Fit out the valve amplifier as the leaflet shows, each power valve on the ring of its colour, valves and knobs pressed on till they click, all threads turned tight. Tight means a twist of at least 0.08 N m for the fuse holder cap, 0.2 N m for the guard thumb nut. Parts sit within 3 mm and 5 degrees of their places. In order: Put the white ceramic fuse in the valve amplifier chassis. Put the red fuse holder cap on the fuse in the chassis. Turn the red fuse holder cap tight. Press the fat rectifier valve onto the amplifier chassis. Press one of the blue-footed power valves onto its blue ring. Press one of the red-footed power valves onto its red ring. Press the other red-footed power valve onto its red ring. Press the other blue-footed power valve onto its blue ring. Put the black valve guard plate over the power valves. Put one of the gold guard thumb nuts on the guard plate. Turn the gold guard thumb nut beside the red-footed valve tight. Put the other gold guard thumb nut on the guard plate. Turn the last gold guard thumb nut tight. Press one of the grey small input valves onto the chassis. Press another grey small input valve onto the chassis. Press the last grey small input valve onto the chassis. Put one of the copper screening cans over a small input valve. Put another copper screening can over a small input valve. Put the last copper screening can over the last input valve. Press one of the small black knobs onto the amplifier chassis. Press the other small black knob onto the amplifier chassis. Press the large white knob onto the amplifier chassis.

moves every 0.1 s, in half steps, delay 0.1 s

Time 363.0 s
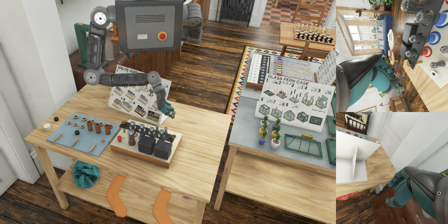C540 R442720677501600500406501465034t515522625i524572626m507571626r490540566e550671667 L514722516577558473533500595006t520469624i520441626m506455563r490457556e400694565

L501596502e511504514
L498596501e513504511
L498586501e514504508
L497574499e515504505
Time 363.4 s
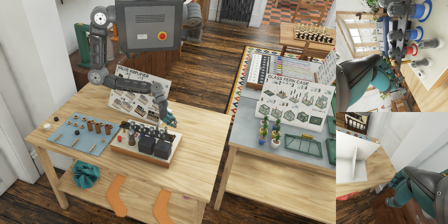C540 R442720677500600500406501465034t515522625i524572626m507571626r490540566e550671667 L516740516578556471534501594006t520469624i520441626m506455563r490457556e404695568

L498552501e514502504
L498534501
L498516501
hold
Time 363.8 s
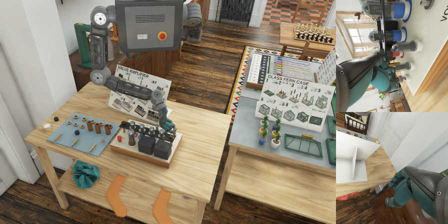C540 R442720677500600500406501465034t515522625i524572626m507571626r490540566e550671667 L516752516578556471534501594006t520469624i520441626m506455563r490457556e407695569

hold
L498506501500502500500
L498510501495502491500
L497514502491500485500
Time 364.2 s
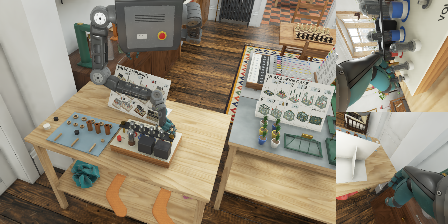C540 R442720677500600500406501465034t515522625i524572626m507571626r490540566e550671667 L516752516578555471534501594006t519469624i520441626m506455563r490457556e407696570

L498500501500500500500
Lt506477491
hold
hold
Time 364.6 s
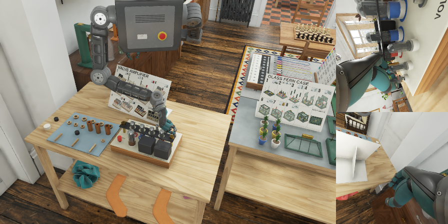C540 R442720677500600500406501465034t515522625i524572626m507571626r490540566e550671667 L516752516579553470535501594006t520469624i520441626m506455563r490457556e407696570

hold
hold
hold
L500498500
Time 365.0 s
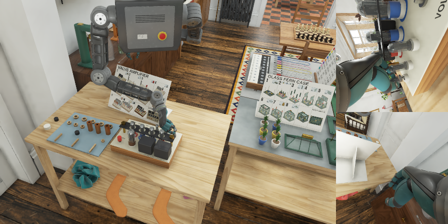C540 R442720677500600500406501465034t515522625i524572626m507571626r490540566e550671667 L517752516579553470535501594006t520469624i520441626m506455563r490457556e407696570

L500494500t503478492
L500496500498500492500
L498500501494500482500
L496506505494500482500
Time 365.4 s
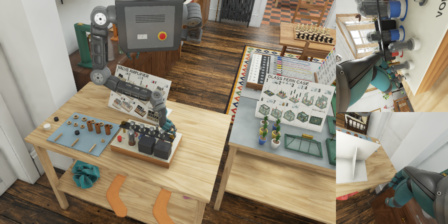C540 R442720677500600500406501465034t515522625i524572626m507571626r490540566e550671667 L517752516581550469535501594006t522469624i520441626m506455563r490457556e407696570

L498508504t500477492
hold
L502504499
L500500500
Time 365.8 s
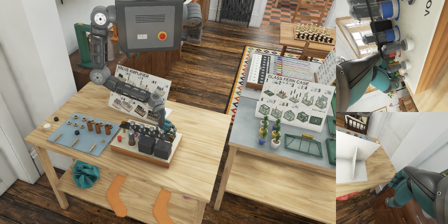C540 R442720677500600500406501465034t515522625i524572626m507571626r490540566e550671667 L516752516584544468535501594006t521469624i520441626m506455563r490457556e406696571

hold
hold
hold
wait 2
L500498500
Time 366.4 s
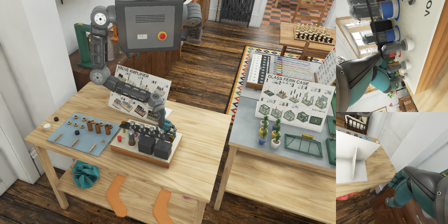C540 R442720677500600500406501465034t515522625i524572626m507571626r490540566e550671667 L516752516584544468535501594006t520469624i520441626m506455563r490457556e406696571

L500494500
L502494499
L504496495
L504502495
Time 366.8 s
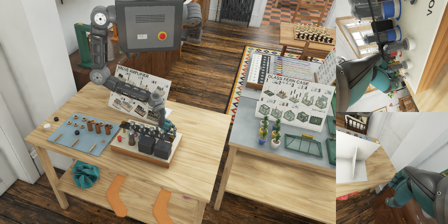C540 R442720677500600500406501465034t515522625i524572626m507571626r490540566e550671667 L516752516584544468535501594006t520469624i520441626m506455563r490457556e405696571

L503506498
L500508500
hold
L500504500
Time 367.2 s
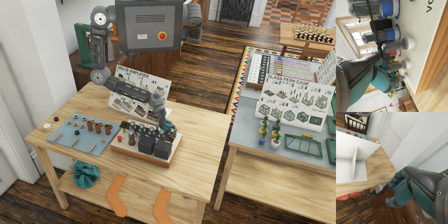C540 R442720677500600500406501465034t515522625i524572626m507571626r490540566e550671667 L517752516584544468535501594006t520469624i520441626m506455563r490457556e406696571

L500508500
L500500500
hold
hold
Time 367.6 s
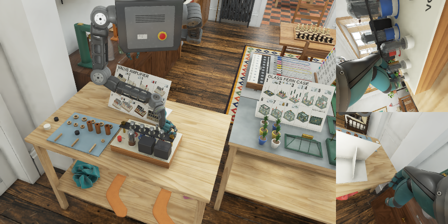C540 R442720677500600500406501465034t515522625i524572626m507571626r490540566e550671667 L517753515584544468535501594006t519469624i520441626m506455563r490457556e407696571

hold
hold
hold
hold
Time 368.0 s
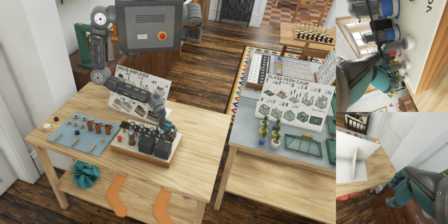C540 R442720677500600500406501465034t515522625i524572626m507571626r490540566e550671667 L517753516584544468535501594006t520469624i520441626m506455563r490457556e406696571

L500498500
L500494500
L501494502
L500498504
L500504504
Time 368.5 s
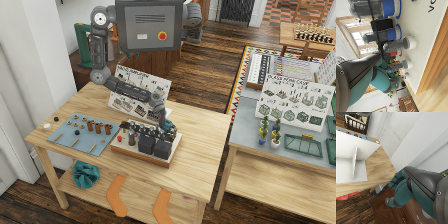C540 R442720677500600500406501465034t515522625i524572626m507571626r490540566e550671667 L517752516584544468535501594006t520469624i520441626m506455563r490457556e406696571

L499506503
L500506500
L500504500
L500504500
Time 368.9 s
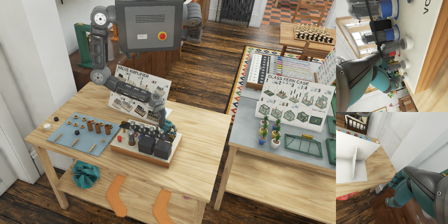C540 R442720677500600500406501465034t515522625i524572626m507571626r490540566e550671667 L517753516584544468535501594006t520469624i520441626m506455563r490457556e406696571

L500506500
L500508500
L500508500
L500508500
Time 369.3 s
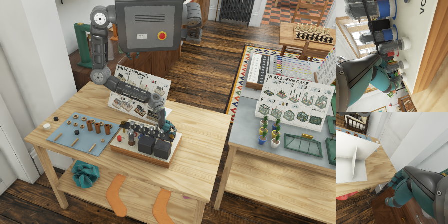C540 R442720677500600500406501465034t515522625i524572626m507571626r490540566e550671667 L517754516584544468535501594006t520469624i520441626m506455563r490457556e407696571

L500508500
L500500500
hold
hold
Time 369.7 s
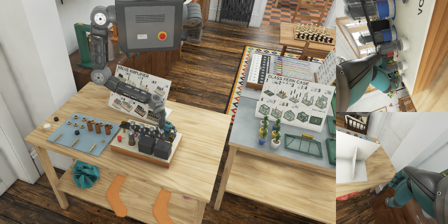C540 R442720677500600500406501465034t515522625i524572626m507571626r490540566e550671667 L517755516584544468535501594006t520469624i520441626m506455563r490457556e407696571

hold
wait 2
Lt502477491i500524489
Lt503469486i502531483
Lt503468486i503532483
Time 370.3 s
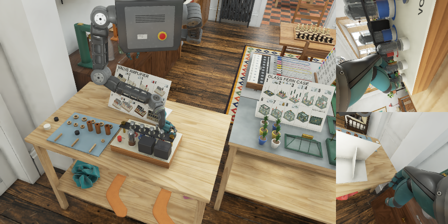C540 R442720677500600500406501465034t515522625i524572626m507571626r490540566e550671667 L517755516584544468535501594006t520469624i519441626m506455563r490457556e407696571

L500500500501500497500t503467485
L501500497i506531484
L501502497
L499506498
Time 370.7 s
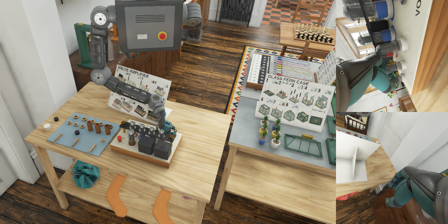C540 R442720677500600500406501465034t515522625i524572626m507571626r490540566e550671667 L517755517585543469535500594005t519469624i516441625m506455563r490457556e407696571

L497510499
L497512499
L498514501e503502510
L497516502e505504520
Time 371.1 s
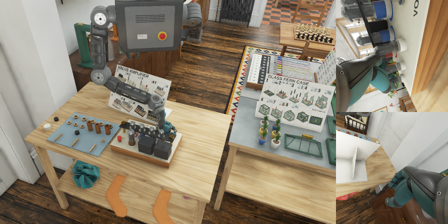C540 R442720677500600500406501465034t515522625i524572626m507571626r490540566e550671667 L516756516585543468535500594005t516468624i516441625m506455563r490457556e407696571

L498518504e506506526
L496522505e508506530
L496522505e507504524
Lt505468486i507532483
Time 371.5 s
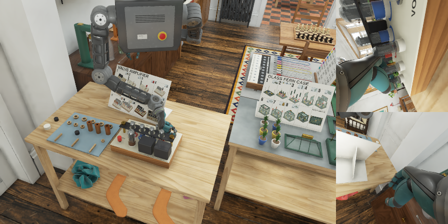C540 R442720677500600500406501465034t515522625i524572626m507571626r490540566e550671667 L516756516585542468535500594005t514468624i516441625m506455563r490457556e408697576

hold
hold
L500500500500500500500
hold
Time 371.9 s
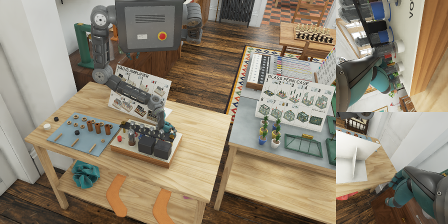C540 R442720677500600500406501465034t515522625i524572626m507571626r490540566e550671667 L516757516585542468535501594005t513468624i516441625m506455563r490457556e408697577

hold
hold
hold
L500500500500500500500
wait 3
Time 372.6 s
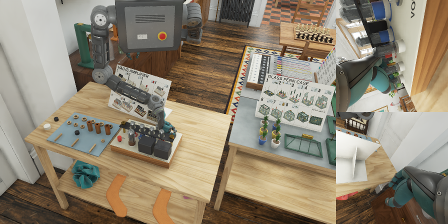C540 R442720677500600500406501465034t515522625i524572626m507571626r490540566e550671667 L516756516585542468535501594005t514469624i517441625m506455563r490457556e408697577

Lt502480493i504520492
Lt500496499i500504499
Lt500502500i499498500
Lt500503500i499496500
Lt500506500i499493500m500500502r500501502
Li499493500r500501505
Lt500502500i499496500m500501507r500501505
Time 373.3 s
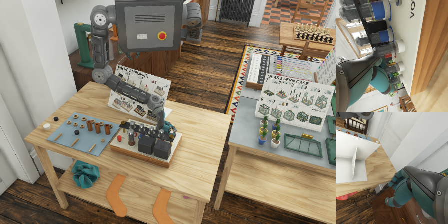C540 R442720677500600500406501465034t515522625i524572626m507571626r490540566e550671667 L516756516585542468535501594012t514473624i516436626m506455563r490458556e408697577

Lm500501504r500501506
Lt501499500m500502505r500501505
Lm500501504r500501504
hold
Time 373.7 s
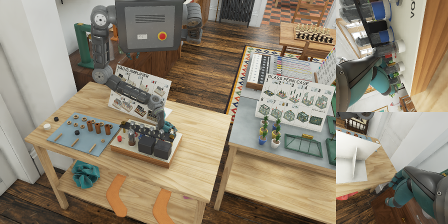C540 R442720677500600500406501465034t515522625i524572626m507571626r490540566e550671667 L516756516585542468535501594015t514475624i515432626m506457569r490459564e408697577

Lm500500502
Lm500499502
hold
L498504501503500501500
L498496504
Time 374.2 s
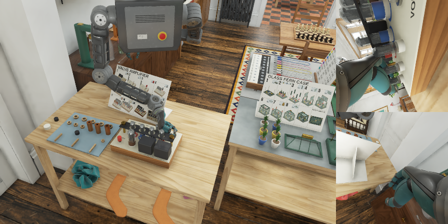C540 R442720677500600500406501465034t515522625i524572626m507571626r490540566e550671667 L516756516585542468535501594015t515475624i515432626m506457573r490460566e408697577

L499472503
L500448500
L501434497
L499436498
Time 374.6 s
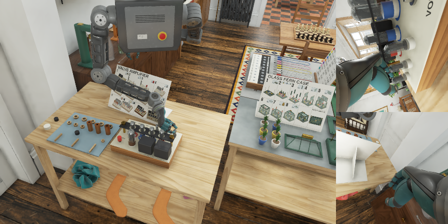C540 R442720677500600500406501465034t515522625i524572626m507571626r490540566e550671667 L516749517585543469535500594015t515475624i515432626m506457574r490460566e406697578

L502450499
L500470500
hold
hold
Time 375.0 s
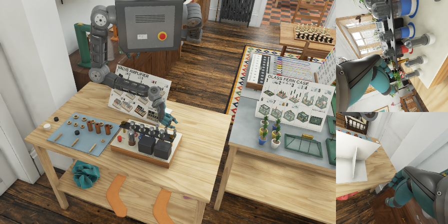C540 R442720677500600500406501465034t515522625i524572626m507571626r490540566e550671667 L516740516585543469535500594015t515475624i515432626m506457574r490460566e403697578

hold
hold
L502492499
L502484499
L500476500
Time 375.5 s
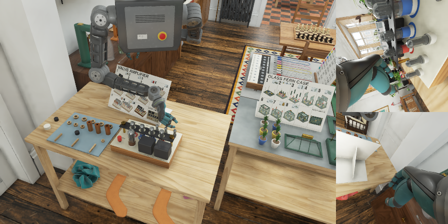C540 R442720677500600500406501465034t515522625i524572626m507571626r490540566e550671667 L516739516585542469535500594015t515475624i515432626m506457574r490460566e403697578

L500474500501500502500
L500476500
L500484500
L500492500
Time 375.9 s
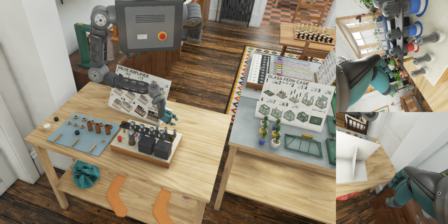C540 R442720677500600500406501465034t515522625i524572626m507571626r490540566e550671667 L516734516585543469535500594015t515475624i515432626m506457574r490460566e402696578

hold
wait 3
Lt500503501i500495501m499500505
Lt500515502i500482502m499496522
Lt500528501i503472500m498473543
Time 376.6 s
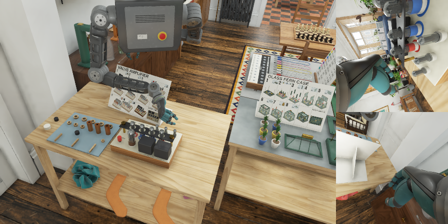C540 R442720677500600500406501465034t515522625i524572626m507571626r490540566e550671667 L516734516585543469535500594017t515475624i515431626m506457575r490460566e402696578

Lt500531498i506472498m498448544
Lt500522496i506481496m500451526
Lt500511497i506491498m502467505
Lm502483499
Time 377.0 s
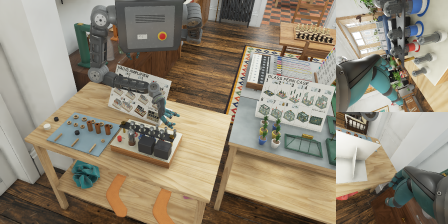C540 R442720677500600500406501465034t515522625i524572626m507571626r490540566e550671667 L516734516585543469535500594089t515508624i520398625m504411626r490460566e402696578

Li502499500
hold
L498508501t500485501i500509501m500512500
L494528501t500483501i500512501
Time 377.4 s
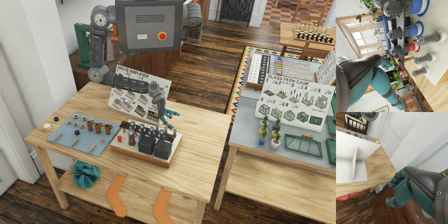C540 R442720677500600500406501465034t515522625i524572626m507571626r490540566e550671667 L516734516585543469535500594096t515512623i524394624m506394625r490460566e402696578

L488534503t500485501i500513500m500512500
L480508502502496503500t500487500i500511500m500512500
L464480503503490510500t500487500i500512500m500512500
L441468502507482519500t500495500i500512500m500512500
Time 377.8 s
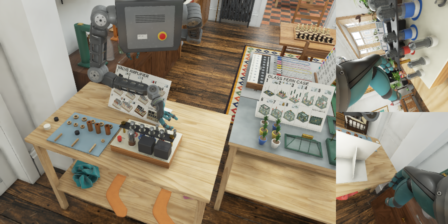C540 R442720677500600501406501465034t515522625i524572626m507571626r490540566e550671667 L514738517585544470534499594067t515493624i524411625m506411625r490460566e400696579

L415472506506474526500t500497500i500505500m500505500e401464454
L394478509506468534500t500502500m500501500e382442437
L381484510506462538500t500493499i500503499m500502499
L374486512506460541500t500499500i500503500m500502500
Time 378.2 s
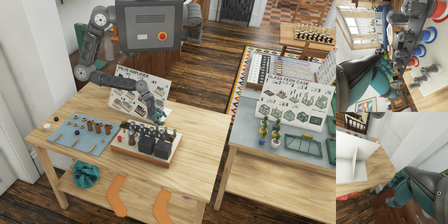C540 R442720677500600500406500465034t515522625i524572626m507571626r490540566e550671667 L497733519579560486518500598051t515486624i524420625m506421625r490460566e381689570

L375488513502460543500t500492500i500505500m500505500
L376488515498460543500t500501500i500500501m500501500
L376488515495460542500t500501500i500499500
L375490516494460541500
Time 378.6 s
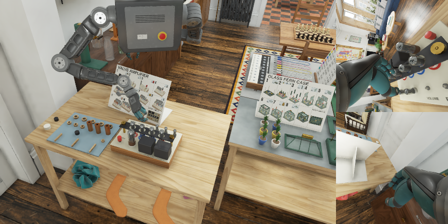C540 R442720677500600501406500465034t515522625i524572626m507571626r490540566e550671667 L471731522558581506489500599042t515481624i524424625m506424625r490460566e358669560

L375490516491462540500
L377490517487462540500
L378492518483460538500
L381496519482462536500
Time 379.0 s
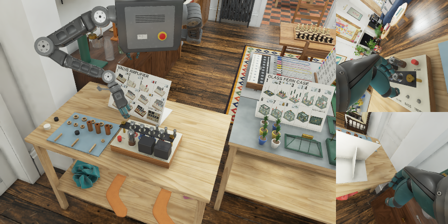C540 R442720677500600501406500465034t515522625i524572626m507571626r490540566e550671667 L444729526529595512462500592045t515483624i524423625m506423625r490460566e343646560

L392506517483466531500
L414524516485472525500
L437544512488480519500
L465566507493488511500
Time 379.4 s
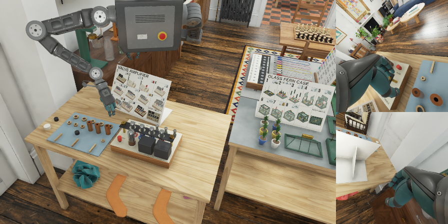C540 R441720677500600501406500465034t515522625i524572626m507571626r490540566e550671667 L420731529505600504440500580045t515483624i524423625m506423625r490460566e336629567

L483578503
L496578500498498501500
L498566501
L500546500
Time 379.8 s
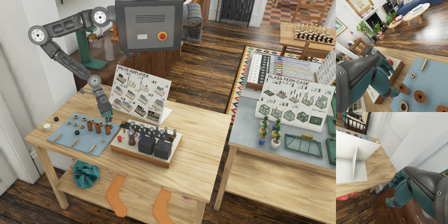C540 R442720677500600500406501465034t515522625i524572626m507571626r490540566e550671667 L415745530500600501436499577045t515483624i524423625m506423625r490460566e338637566

L500528500
hold
L500504500
hold
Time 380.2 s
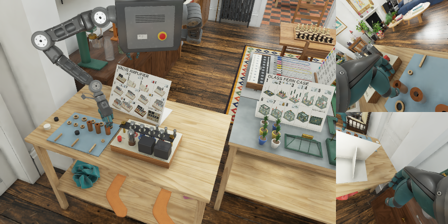C540 R442720677500600500406501465034t515522625i524572626m507571626r490540566e550671667 L415752530500600500436499576045t515483624i524423625m506423625r490460566e340642565

hold
L501504502
L500512504
L501522506500502500500
L501530506
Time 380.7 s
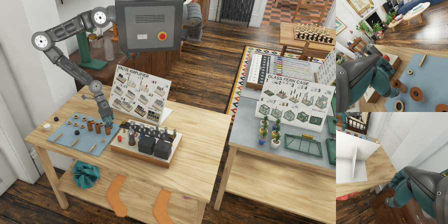C540 R442720677500600500406501465034t515522625i524572626m507571626r490540566e550671667 L415754531500600500436500576045t515483624i524423625m506423625r490460566e340643565

L500534504
L499534503
L501524502
L501516502
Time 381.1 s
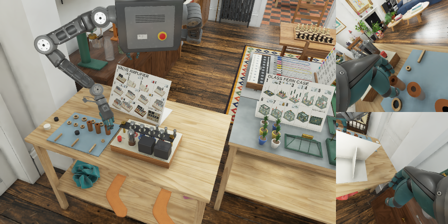C540 R442720677500600500406501465034t515522625i524572626m507571626r490540566e550671667 L415760532500600500436499577045t515483624i524423625m506423625r490460566e342648566

hold
hold
hold
Lt500495500i500505500m500504500
hold
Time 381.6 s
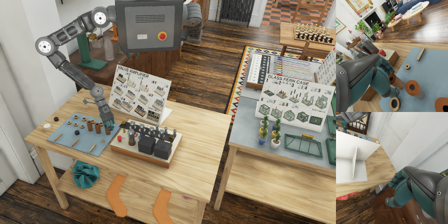C540 R442720677500600500406501465034t515522625i524572626m507571626r490540566e550671667 L415762532500600500436500577045t515483624i524423625m506423625r490460566e343649566

Li500505500m500504500
Lt500496500i500505500m501504500
Li500505500m501504500
Lt500496500i500505500m500504500
